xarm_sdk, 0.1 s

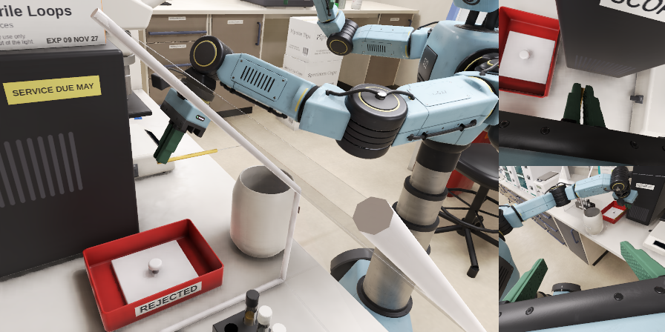R 433 -49 411, -13 88 -45, 99 14 -1, 110. L 635 447 156, 36 37 -86, 70 -72 -1, 6. Camera 356 1022 508, 16 -85 -50, -97 -22 8
right.set_servo_cartesian([432.9, -48.7, 411.2, -179.3, -63.2, 97.3])
right.set_gripper_position(850)
left.set_servo_cartesian([635.0, 446.7, 155.5, -179.2, -31.0, 43.7])
left.set_gripper_position(45)

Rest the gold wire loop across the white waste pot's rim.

right.set_servo_cartesian([432.7, -48.5, 411.3, -179.4, -63.1, 97.3])
left.set_servo_cartesian([596.7, 459.8, 187.6, -179.2, -30.5, 40.3])
left.set_gripper_position(0)
